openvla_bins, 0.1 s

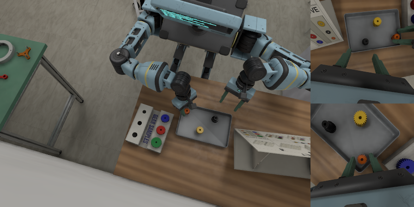R 157 35 1026, 24 59 77, -76 61 -23, 41. L 337 3 951, -21 65 73, -81 -54 24, 63. Base. Camera 1792, -3 -37 -93

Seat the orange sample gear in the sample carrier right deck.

128 128 129 128 128 128 94 128 128 128 128 128 128 146 128 128 128
